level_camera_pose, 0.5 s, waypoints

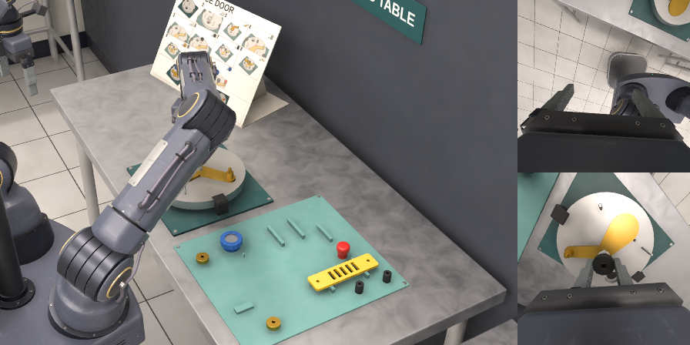R -139 1059 1515, 0 100 0, -96 0 28, 38. L -538 864 1496, 0 100 0, 70 0 -72, 110. Base. Camera 1172, 0 60 80, 100 -1 0
R465765629500600500404500528038 L366716624500600500570500428110 B500500500

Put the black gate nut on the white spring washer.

R465767629500600500404500528032
